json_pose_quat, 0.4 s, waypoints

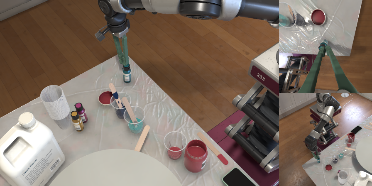R 471 -442 112, 0 6 -100, 23 -97 -6, 0. Camera 878 322 1003, -32 -53 -79, -81 58 -6
{"arm": {"position": [0.471, -0.442, 0.112], "rotation": [0.032, -0.993, -0.113, -0.002], "gripper": 0.000}}

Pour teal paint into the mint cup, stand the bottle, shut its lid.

{"arm": {"position": [0.471, -0.439, 0.109], "rotation": [0.035, -0.993, -0.113, 0.000]}}
